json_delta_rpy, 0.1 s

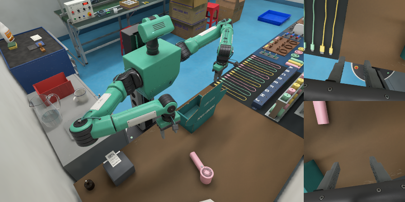R 442 -245 138, 11 -2 -99, -25 -97 -1, 64. L 351 318 140, 0 0 -100, 2 -100 0, 40. Base. Camera 801 -633 931, -54 43 -72, 66 75 -5

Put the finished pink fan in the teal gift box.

{"right": {"position": {"x": 25.1, "y": 3.9, "z": 0.7}, "rotation": {"roll": 0.2, "pitch": 0.6, "yaw": -1.3}}}
